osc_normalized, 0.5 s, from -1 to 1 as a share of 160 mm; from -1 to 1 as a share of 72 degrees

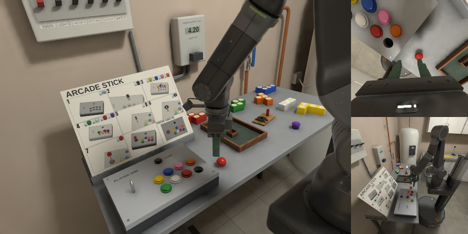R 381 95 902, 0 1 -100, 70 -71 -1, 43. Base. Camera -24 470 1305, 77 -45 -46, -54 -84 -9

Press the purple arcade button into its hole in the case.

[-0.021, -0.742, -0.020, 0.001, -0.002, -0.007, 0.22, 0.000, 0.000, 0.000]
